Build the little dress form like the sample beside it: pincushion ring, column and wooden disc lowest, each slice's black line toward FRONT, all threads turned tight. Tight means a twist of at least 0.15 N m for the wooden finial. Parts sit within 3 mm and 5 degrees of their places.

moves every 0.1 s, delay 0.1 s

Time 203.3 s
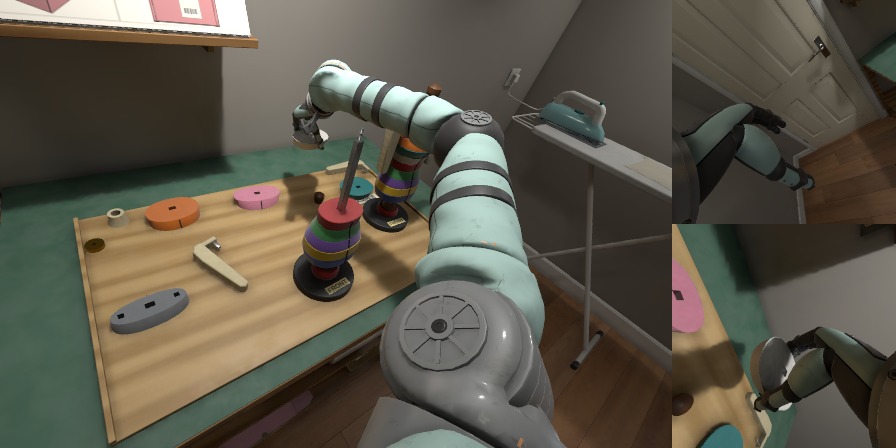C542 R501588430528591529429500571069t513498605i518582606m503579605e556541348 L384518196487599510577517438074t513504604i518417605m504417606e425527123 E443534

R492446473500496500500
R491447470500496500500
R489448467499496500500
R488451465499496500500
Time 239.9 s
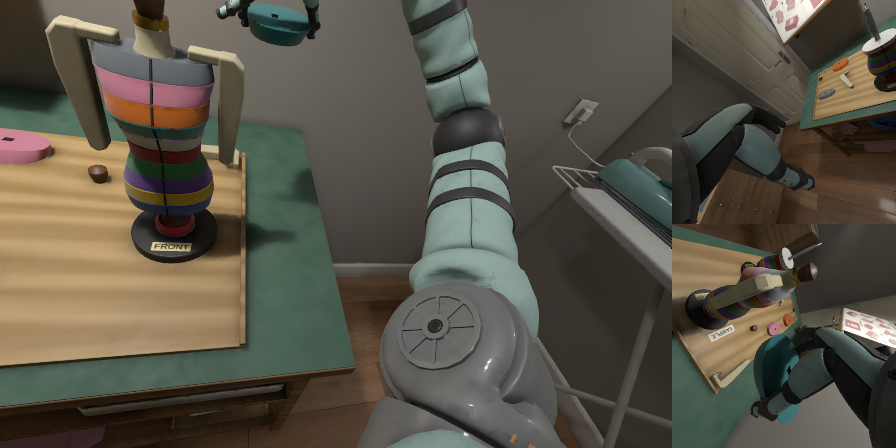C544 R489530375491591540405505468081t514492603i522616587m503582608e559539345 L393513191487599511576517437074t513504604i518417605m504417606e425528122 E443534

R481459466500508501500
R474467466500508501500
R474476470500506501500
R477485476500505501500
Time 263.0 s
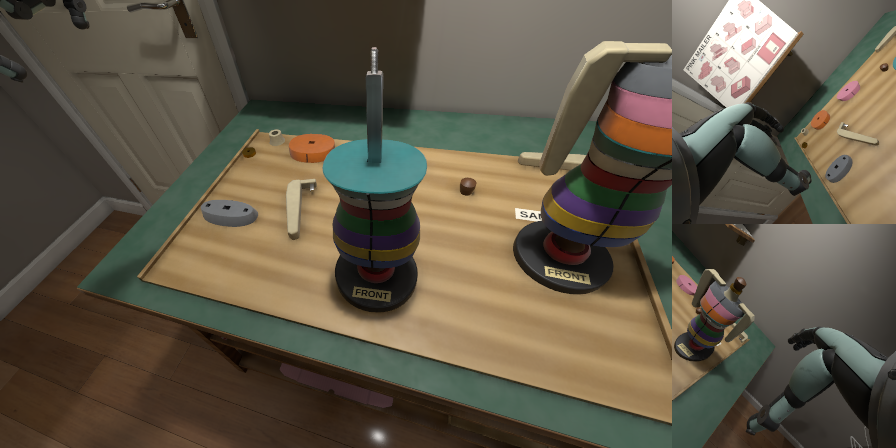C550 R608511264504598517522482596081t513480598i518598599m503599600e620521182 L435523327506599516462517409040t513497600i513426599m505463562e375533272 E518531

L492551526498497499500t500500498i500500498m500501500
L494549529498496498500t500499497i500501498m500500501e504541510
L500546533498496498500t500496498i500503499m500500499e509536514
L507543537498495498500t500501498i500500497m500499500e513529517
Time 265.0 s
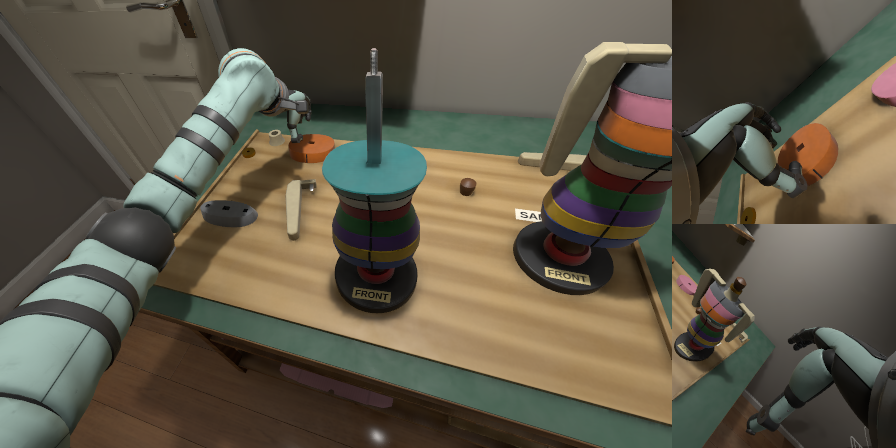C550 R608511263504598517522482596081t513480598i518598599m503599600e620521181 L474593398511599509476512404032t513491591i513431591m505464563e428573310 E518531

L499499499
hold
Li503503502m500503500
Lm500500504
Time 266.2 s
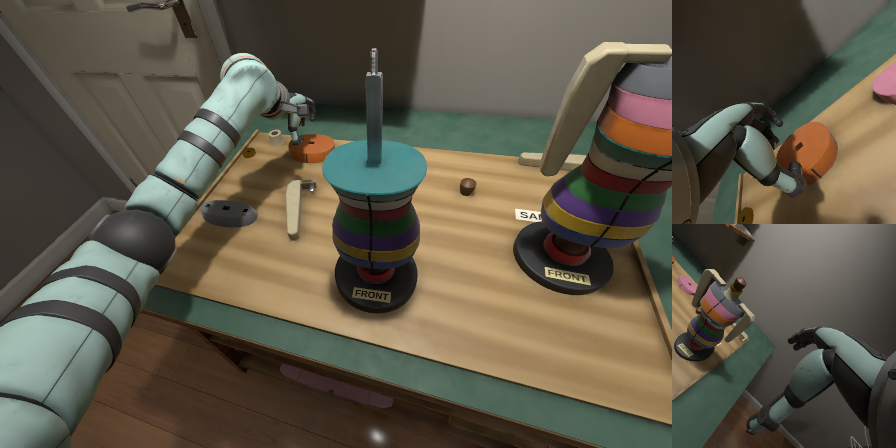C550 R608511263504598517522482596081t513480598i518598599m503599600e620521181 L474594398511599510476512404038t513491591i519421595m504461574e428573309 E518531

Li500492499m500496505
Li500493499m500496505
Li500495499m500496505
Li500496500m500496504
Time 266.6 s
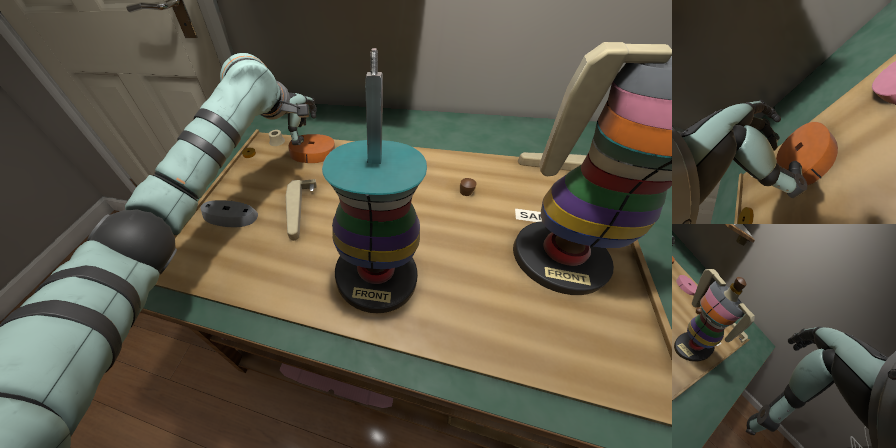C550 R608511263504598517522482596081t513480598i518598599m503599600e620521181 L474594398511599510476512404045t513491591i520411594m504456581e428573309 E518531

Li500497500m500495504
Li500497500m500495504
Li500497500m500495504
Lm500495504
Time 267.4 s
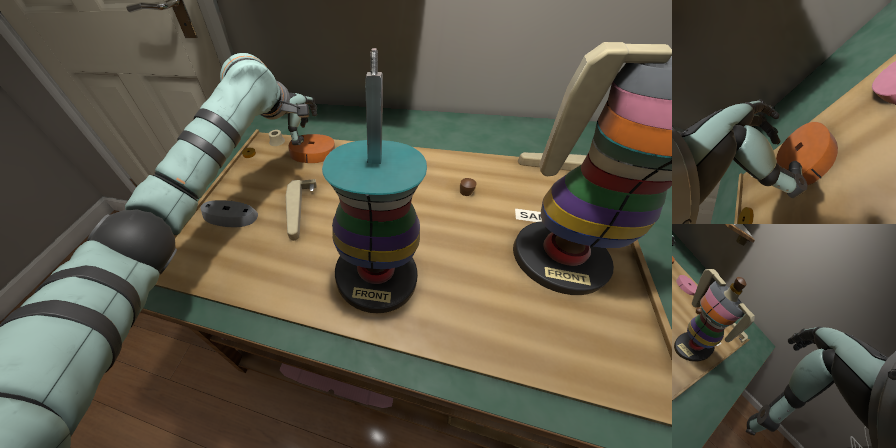C550 R608511263504598517522482596081t513480598i518598599m503599600e620521181 L474594398511599510476512404055t513491591i520404594m504444591e428573309 E518531

Li500497500m500494503
Li500497500m500493503
Lm500493502
Li500497499m500493502
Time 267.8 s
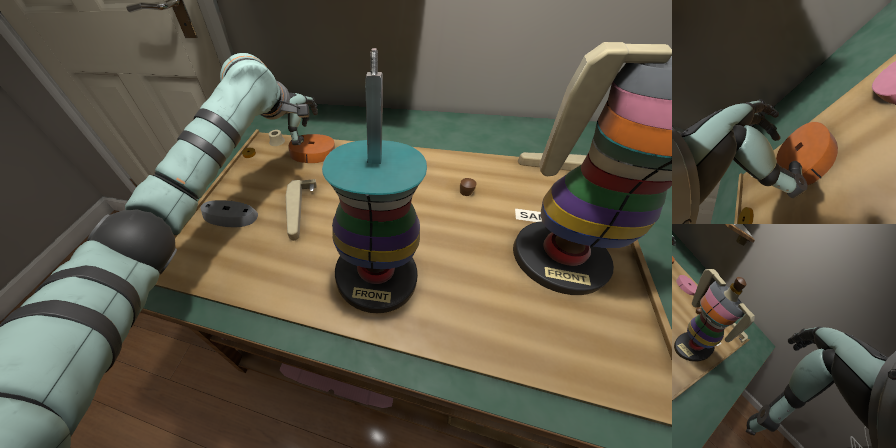C550 R608511263504598517522482596081t513480598i518598599m503599600e620521181 L474594398511599510476512404061t513491591i520400594m504436595e428573309 E518531

Li500497499m500493502
Li500497499m500493501
Li500498499m500492501
Li500498499m500492501
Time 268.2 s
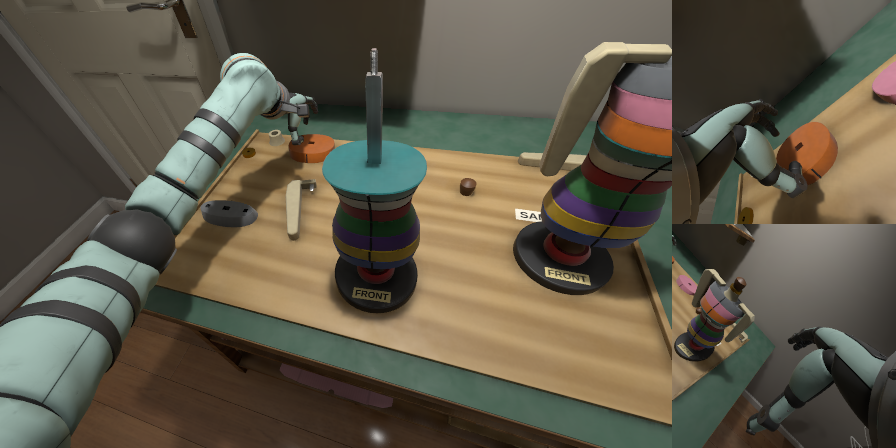C550 R608511263504598517522482596081t513480598i518598599m503599600e620521181 L474594398511599510476512404067t513491591i521397593m504427597e428573309 E518531

Li500498500m499492500
Lm499492500
Li500498500m500492500
Li500497499m500492499
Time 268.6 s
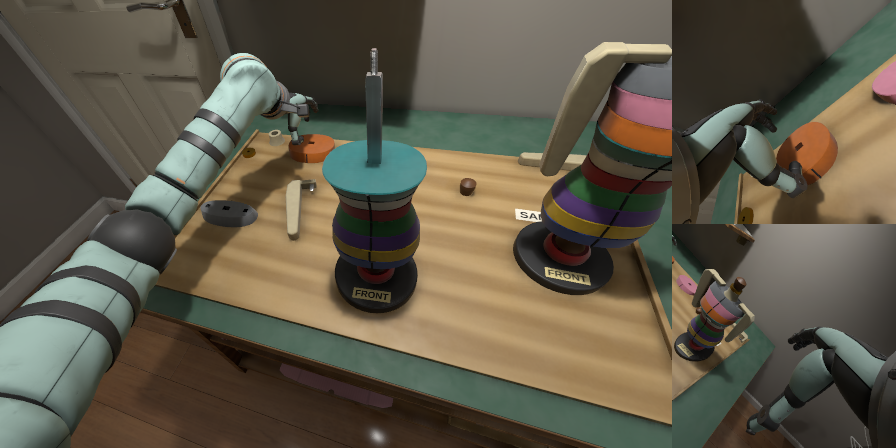C550 R608511263504598517522482596081t513480598i518598599m503599600e620521181 L474594398511599510476512404073t513491591i521394592m504418597e428573309 E518531

Lm500492499
Li501497498m500494499
Li501497498m500496500
Lm500497500
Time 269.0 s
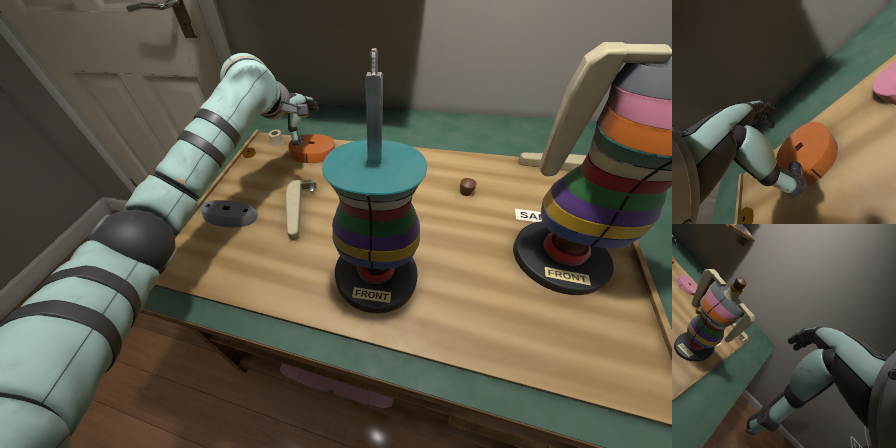C550 R608511263504598517522482596081t513480598i518598599m503599600e620521181 L474594398511599510476512404080t513491591i521390590m504407596e428573309 E518531

Li500498499m500497501
Li500498499
L499500499i500496497m500494501
L499506498i500496497m500494501
L499514498i500496497m500494500
L499521499m500494500
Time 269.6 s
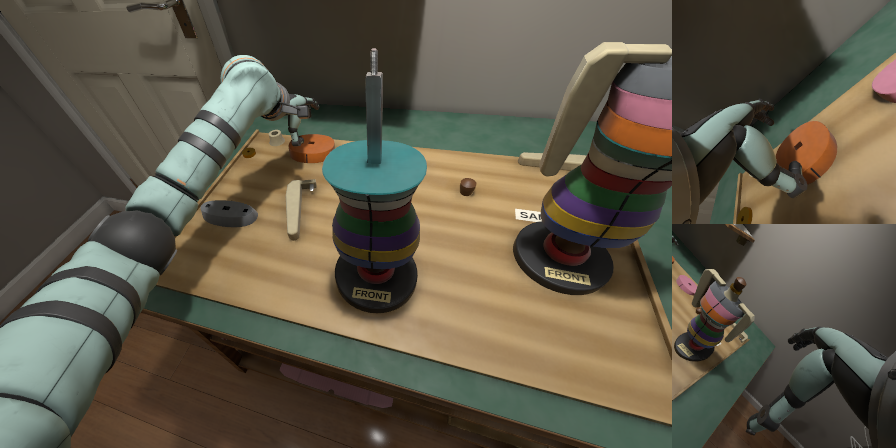C550 R608511263504598517522482596081t513480598i518598599m503599600e620521181 L474596398511599510476512404081t513491591i522385587m504400598e428574309 E518531

L499524499m500494499
L499523498m500494499
L499519499m500494499
L499514499m500494499
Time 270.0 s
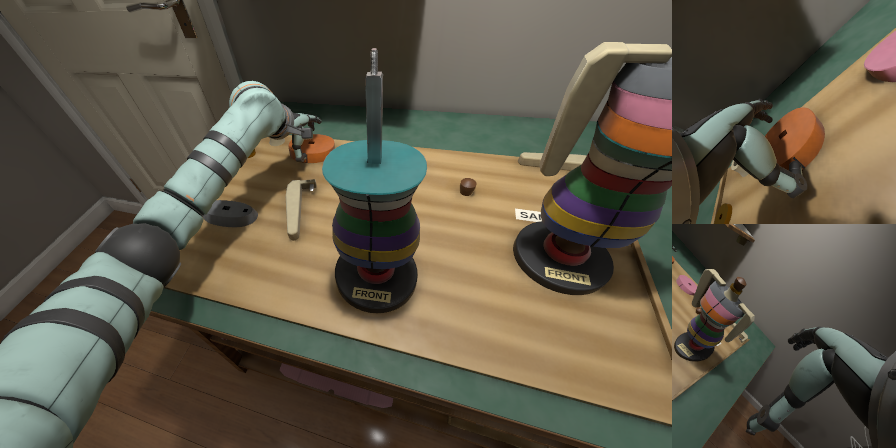C550 R608511263504598517522483596081t513480598i518598599m503599600e620521181 L474606398511599510476512404081t513491591i522383585m504393597e428578307 E518531

L500510499m500494499
L500505499m500494498
Lm500494497
Lm500494496
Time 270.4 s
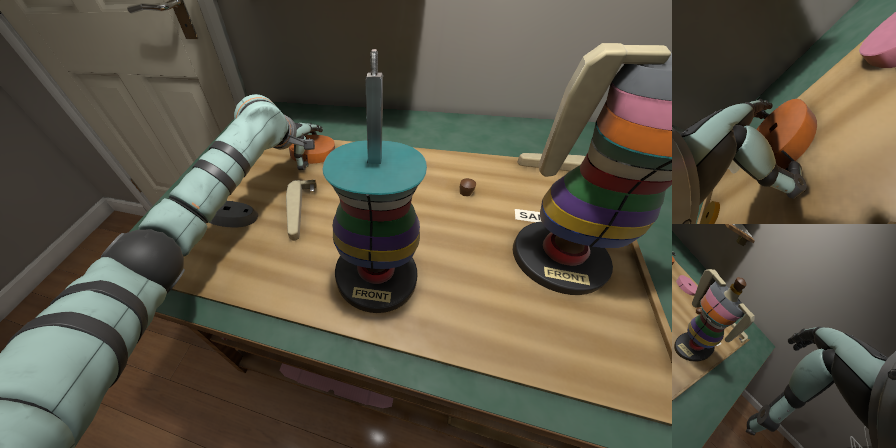C550 R608511263504598517522482596081t513480598i518598599m503599600e620521182 L474610398511599510476512404081t513491591i522383585m504384595e428580308 E518531

L499503500m500494496
Li499506506m500509506
Li498507507m500518511
Li497510509m500518511
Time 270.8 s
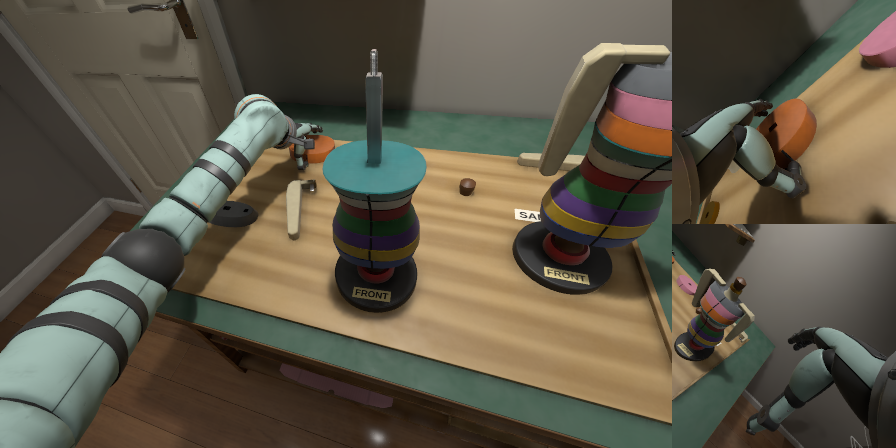C550 R608511264504598517522482596081t513480598i518598599m503599600e620521182 L474610398511599509476512404081t513491591i521384587m504380593e428580308 E518531

Li498517511m499519508
Li499517510m499520506
Li500518509m499520505
Lt500499500i500518508m499520504
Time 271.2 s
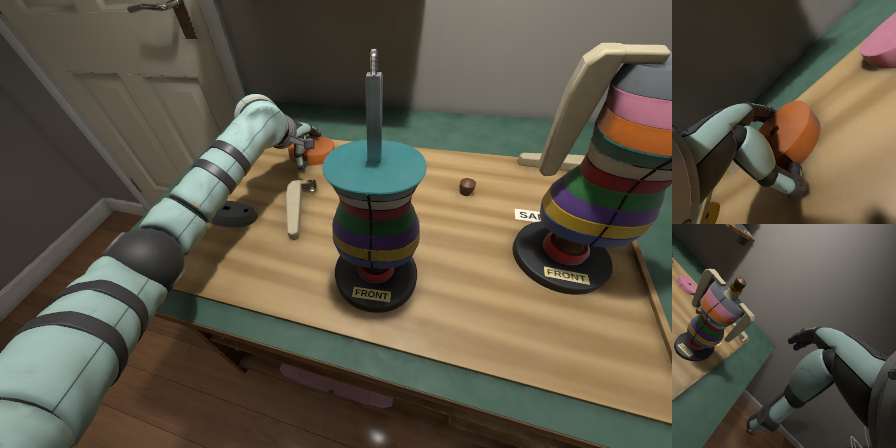C550 R608511264504598517522482596081t513480598i518598599m503599600e620521182 L474610399511599510476512404081t512492591i519396596m503399603e428580308 E518531

Li500518507m500520504
L499505498500500500500i500518507m500520503
Li500519506m501520503
Lm502520503
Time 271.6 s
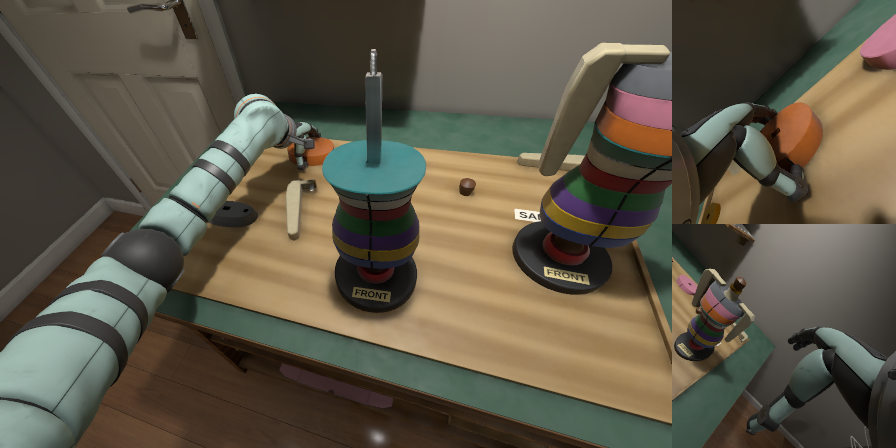C550 R608511264504598517522482596081t513480598i518598599m503599600e620521182 L474610399511599511476513404080t513495592i519401599m502404605e428580308 E518531

Li499518506
Li499516505m502520502
L498504499m502520502
L498494499
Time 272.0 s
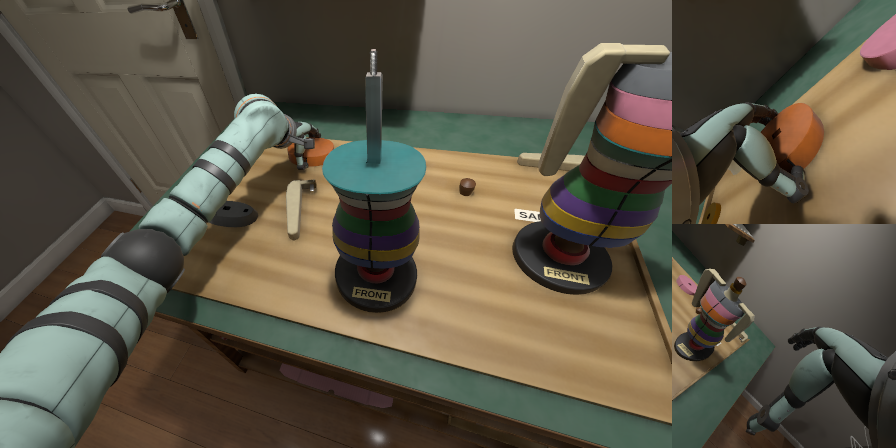C550 R608511264504598517522482596081t513480598i518598599m503599600e620521182 L474610399511599511476513404079t514496592i520403600m503406605e428580308 E518531

L499482498i499515505
L500466497t499492498i499513504m501517502
L500454495
L500447491
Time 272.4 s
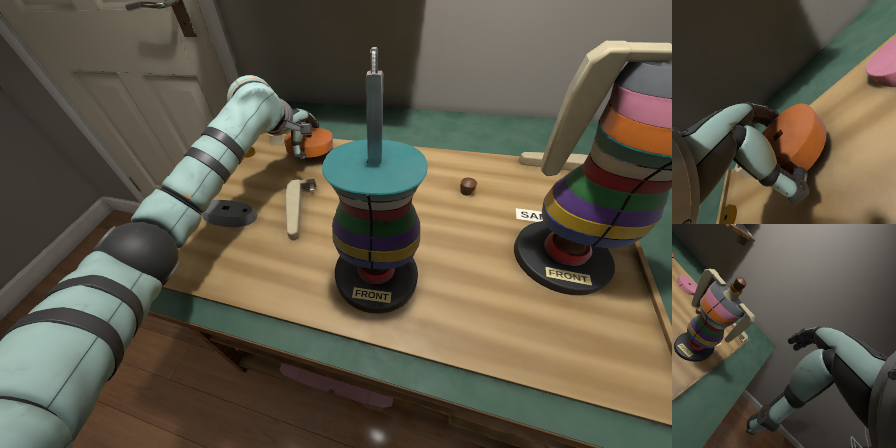C550 R608511263504598517522483596081t513480598i518598599m503599600e620521181 L474600397511599510476513404079t515498593i520406601m504408606e427577307 E518531

L502445488
L503445484
L505446479
L505447474
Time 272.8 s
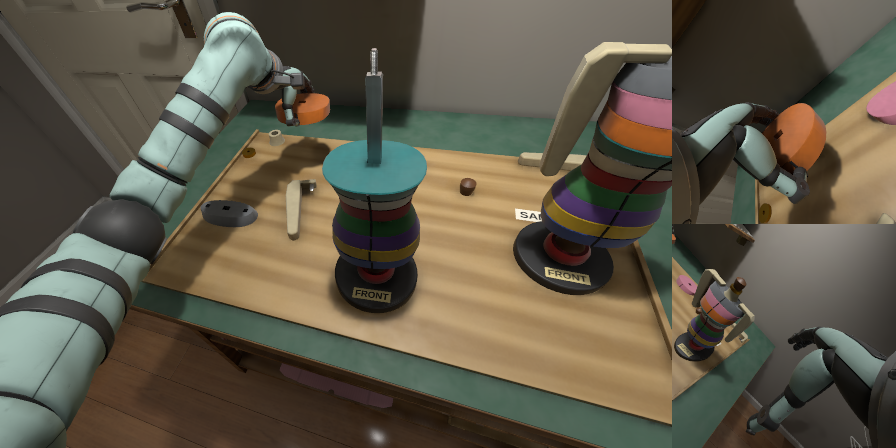C550 R608511263504598517522482596081t513480598i518598599m503599600e620521181 L475580393511599511476513404079t515498593i520406601m504408606e426569310 E518531

L506449470
L508451467
L509453465
L510456462e498475503
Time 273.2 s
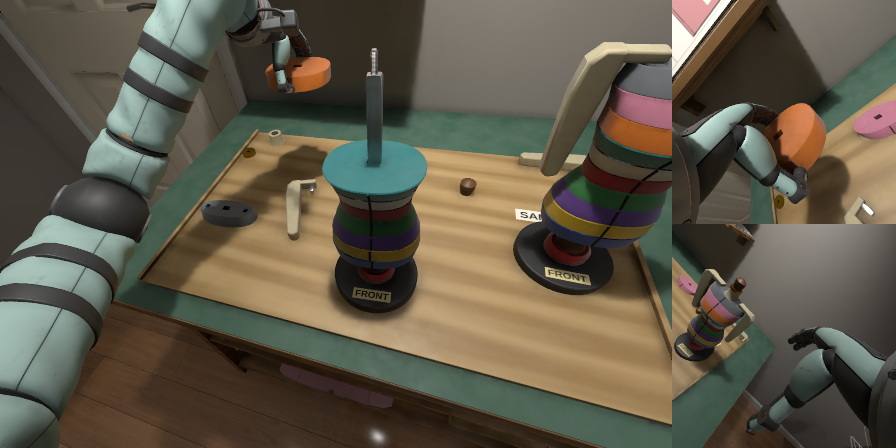C550 R608511263504598517522482596081t513480598i518598599m503599600e620521181 L479555379511599511476513404079t515498593i520406601m504408606e425561312 E518531

L511458460
L511460458
L513462457498500499500
L514464455
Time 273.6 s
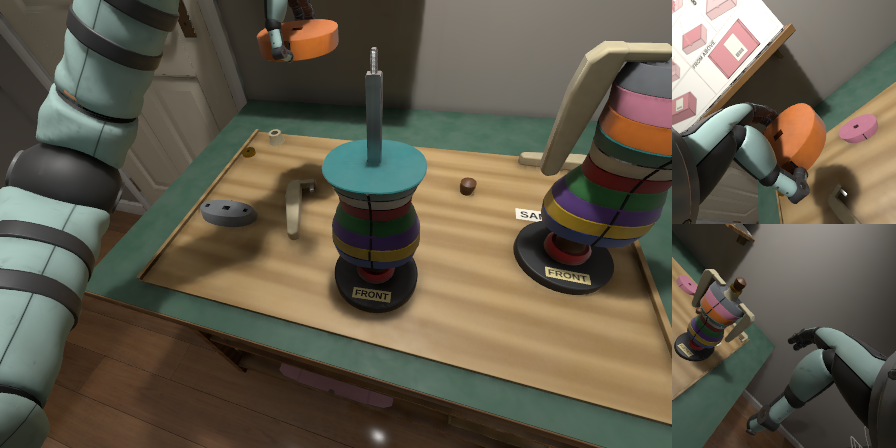C550 R608511263504598517522483596081t513480598i518598599m503599600e620521181 L483540364511599511476514404079t515498593i520406601m504408606e423549312 E518531

L515465454
L516467453
L517469452
L518472451
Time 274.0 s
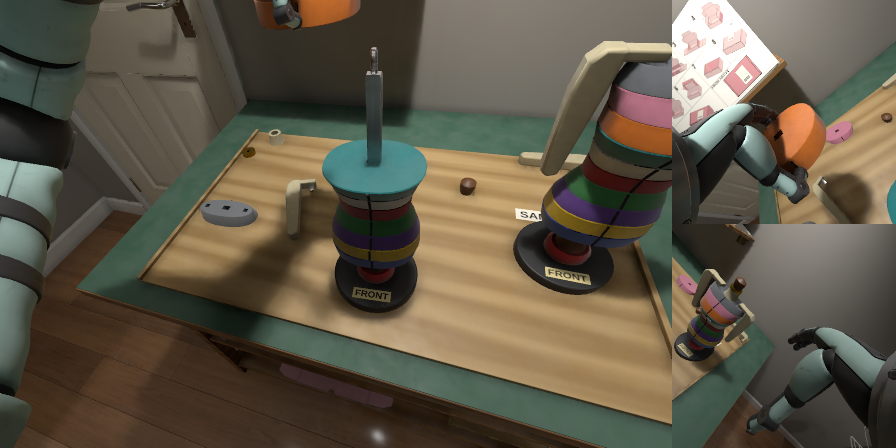C550 R608511263504598517522483596081t513480598i518598599m503599600e620521181 L491524342512599510476513404079t515498593i520406601m504408606e422533311 E518531

L519475450499500500500e510463490
L520481451
L520488454
L517501464e506477490
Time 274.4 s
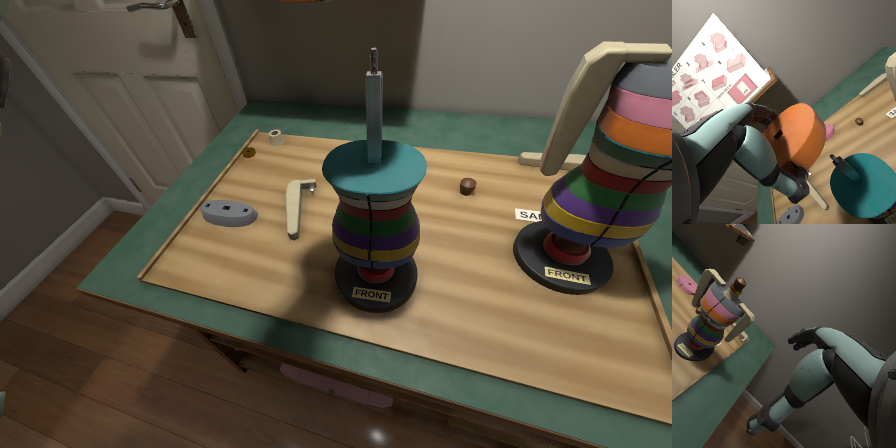C550 R608511263504598517522483596081t513480598i518598599m503599600e620521182 L499515321511599510477513404079t515498593i520406601m504408606e425515306 E518531

L511513476
L505517488
L500515496
L499507499
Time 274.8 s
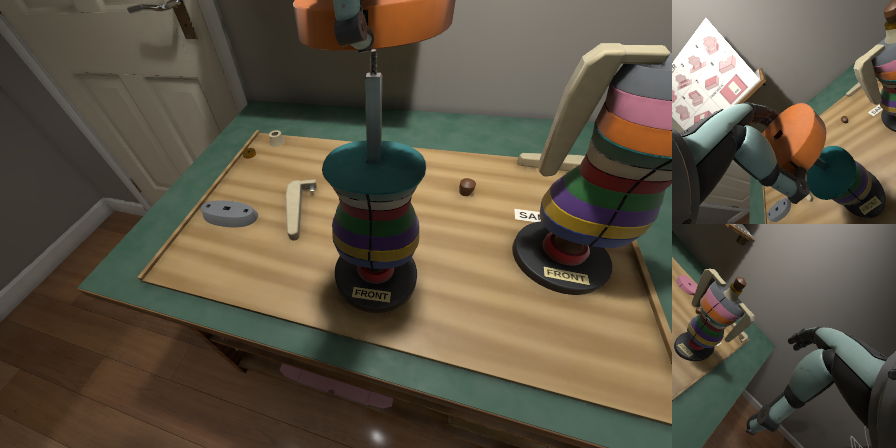C550 R608511264504598517522482596081t513480598i518598599m503599600e620521182 L504521312511599510477512404079t515498593i520406601m504408606e427509304 E518531

hold
hold
hold
L498500502501502501500
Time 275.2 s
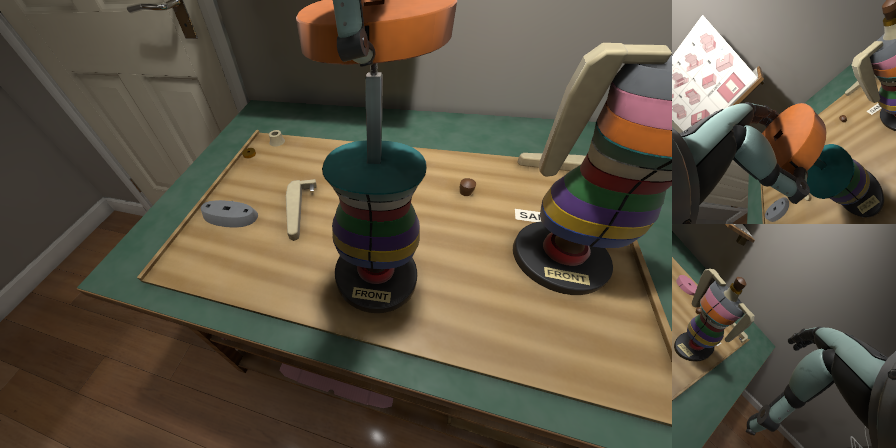C550 R608511263504598517522482596081t513480598i518598599m503599600e620521181 L504522312512599509476512404079t515498593i520406601m504408606e427510304 E518531

L498502504502503502500
L499505503502502502500
L499507501501502501500
L498509500
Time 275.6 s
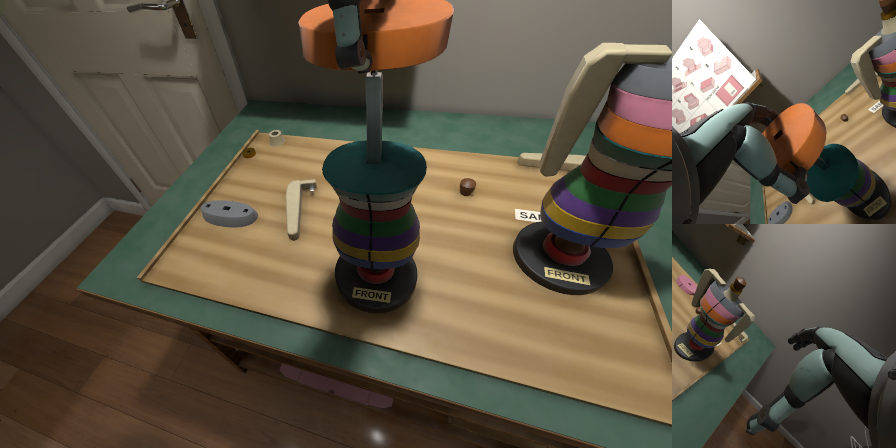C550 R608511264504598517522483596081t513480598i518598599m503599600e620521181 L504524314509599511473513405079t515498593i520406601m504408606e427512305 E518531

L498508499
L499505499
hold
hold
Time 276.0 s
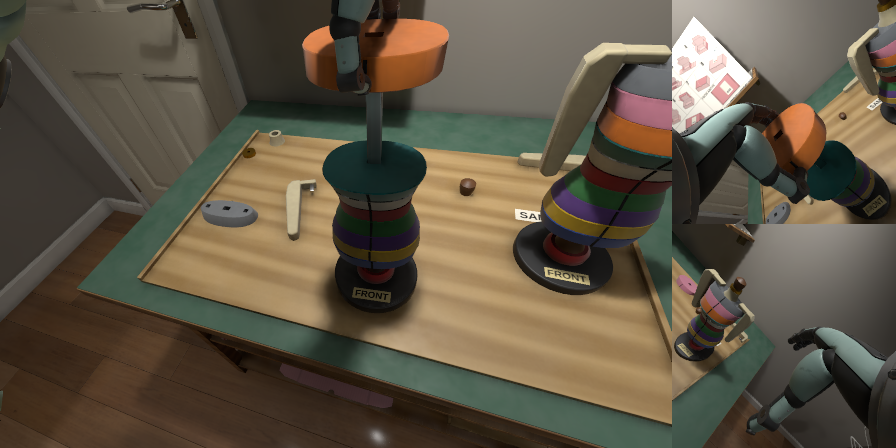C550 R608511263504598517522482596081t513480598i518598599m503599600e620521181 L504527314509599511472513405079t515498593i520406601m504408606e426514306 E518531

hold
L498502499501500500500
L498507499
L499510499e501511505
L499511499e502511505
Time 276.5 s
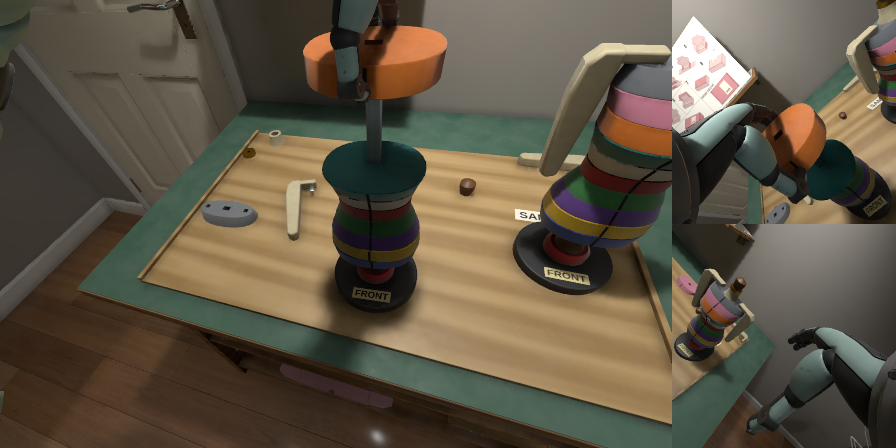C550 R608511264504598517522482596081t513480598i518598599m503599600e620521181 L504529314509599512472514405079t515498593i520406601m504408606e426515306 E518531

L499512499500500498500e498514506
L498509499499500495500e495515505
L497507499498500492500
L498503500497500489500
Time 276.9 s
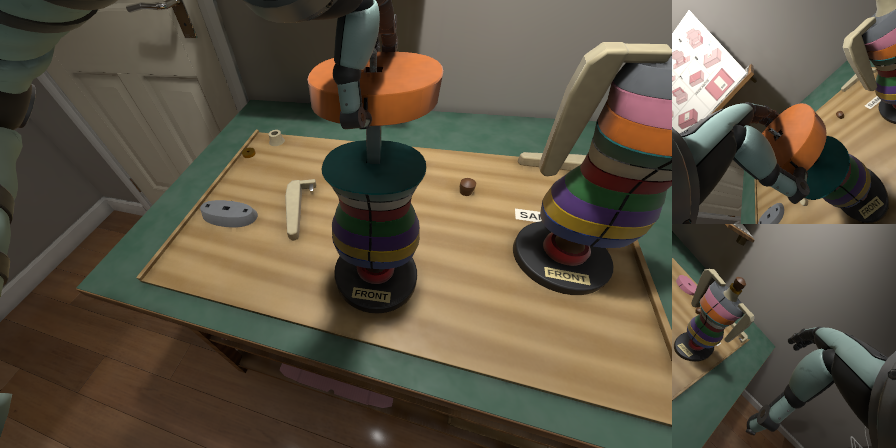C550 R608511263504598517522482596081t513480598i518598599m503599600e620521181 L504534314513599511473515405079t515498593i520406601m503408606e425520308 E518531

L498502500497500487500
L497502500497500487500
L497503499497501487500
L498505500496501487500
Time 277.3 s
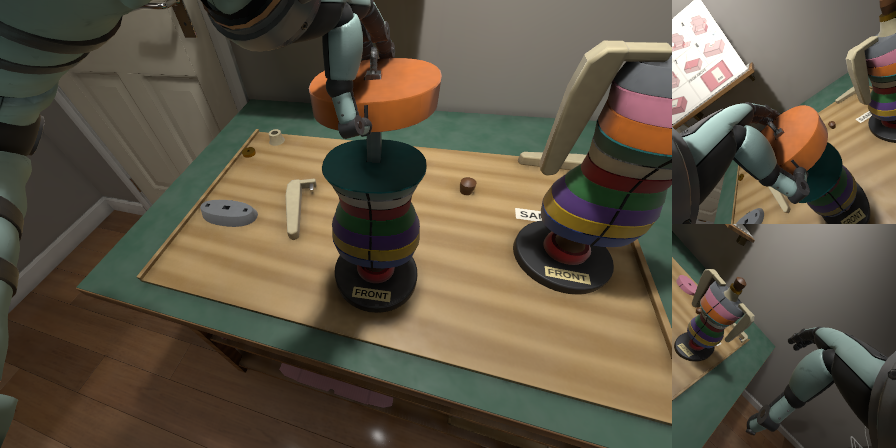C550 R608511263504598517522482596081t513480598i518598599m503599600e620521182 L504536314530595507475515404079t515498593i521406601m503408606e420528309 E518531

L498506500496500486500
L498508500496500487500e490530501
L498514499497500489500
L499519499498500492500
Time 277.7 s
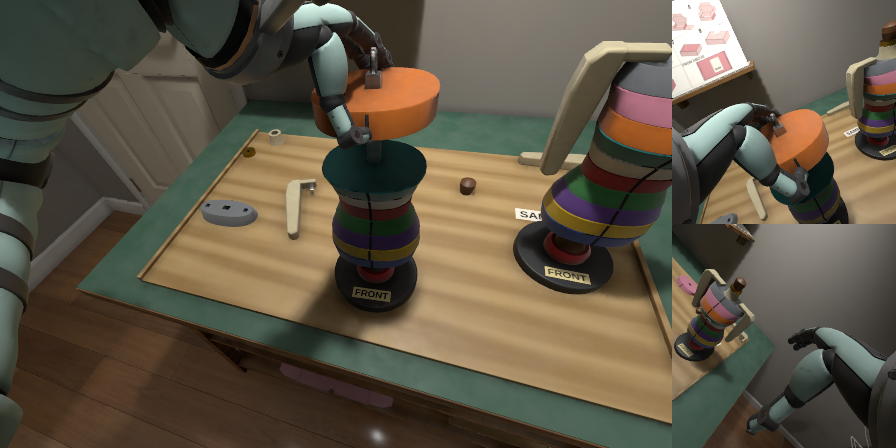C550 R608511263504598517522482596081t513480598i518598599m503599600e620521182 L504538314548588502477515404079t515498593i521406601m503408606e414538309 E518531

L499523499
L499525499499500498500
L499520499
L499513499
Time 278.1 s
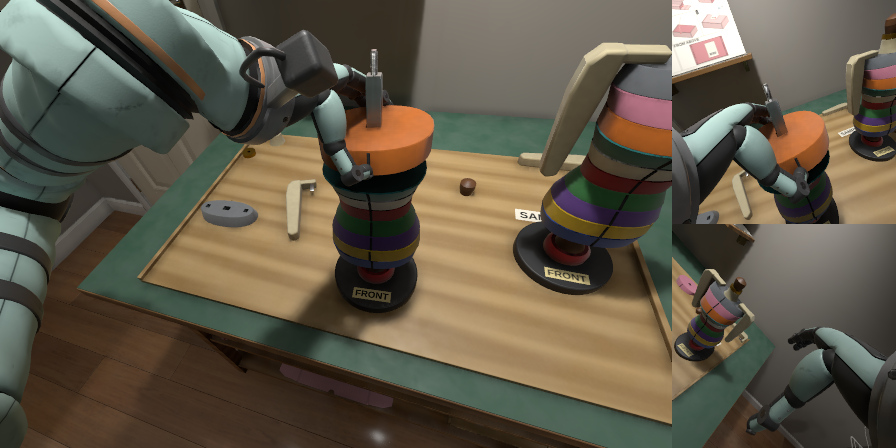C550 R608511264504598517522482596081t513480598i518598599m503599600e620521182 L504548314554584500478514403079t515499593i521406601m503408606e411549309 E518531

L499506499
hold
hold
hold
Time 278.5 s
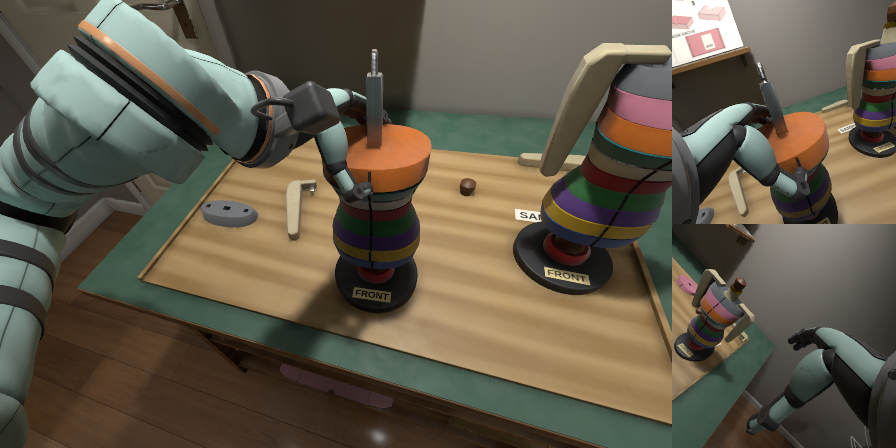C550 R608511264504598517522482596081t513480598i518598599m503599600e620521182 L504552314554584500478514403079t515499593i521406601m503408606e410551308 E518531

Lt500499500i502490494m500486496
Li502493495m500481492
Li503492494m501481492
Li502490492m500482489
